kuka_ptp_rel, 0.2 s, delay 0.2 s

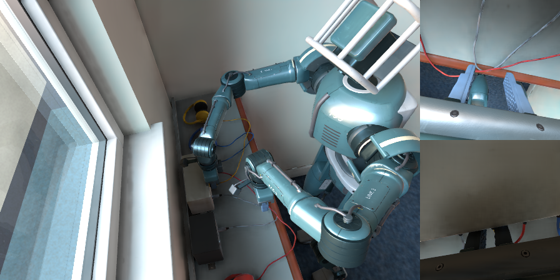R joints 85 11 -91 74 86 -87 64, 514 -12 48, 1 0 -100, -1 -100 0, 12. L joints 116 40 -116 122 104 -73 75, 367 139 110, -1 -1 -100, -1 -100 1, 44. Torso joints 479. Base. Camera 476 626 986, 1 -67 -74, -97 16 -16

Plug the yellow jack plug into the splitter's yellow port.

R: PTP_REL {A1 -0.01, A2 -0.04, A3 0.02, A4 -0.12, A5 -0.02, A6 0.05, A7 -0.12}
R: GRIP(44.3)
